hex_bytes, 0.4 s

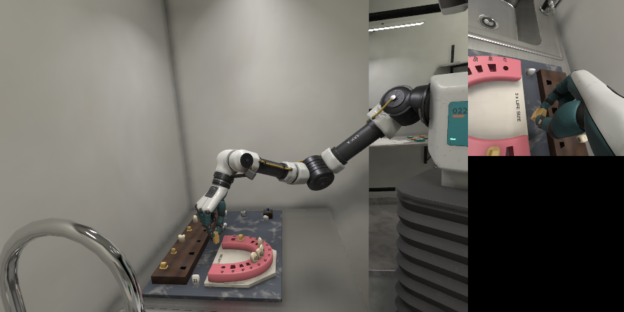R -93 383 787, -1 100 1, -69 0 -73, 2, tips 15 35 124, 16 60 125, 7 45 63, -10 43 56, -22 42 51. Base. Camera 486, -2 19 98, 100 9 0

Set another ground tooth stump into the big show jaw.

85C6417E57F1803472FF5800800800800800800800800800800800800800800800800800800
